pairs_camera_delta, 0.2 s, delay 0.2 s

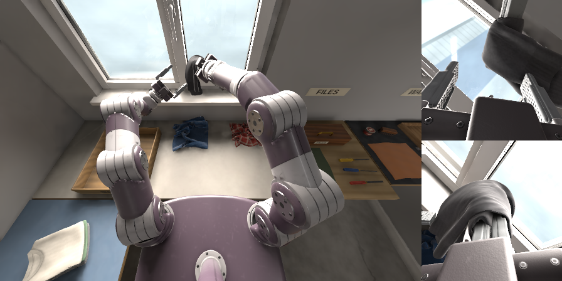R -47 -341 641, -34 -54 77, 58 -77 -28, 6. L -156 -304 668, 75 -66 -3, 53 58 62, 94. Base. Head 0 55. Camera 1640, 0 -57 -82

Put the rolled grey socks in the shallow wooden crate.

R: position x=+1 y=+0 z=-1 rotation rx=-3.1 ry=-5.0 rz=+6.6 grip=-1 | L: position x=+15 y=+16 z=+1 rotation rx=+2.5 ry=+1.2 rz=+3.4 | base forward=+0 left=+0 turn_left=+0.0
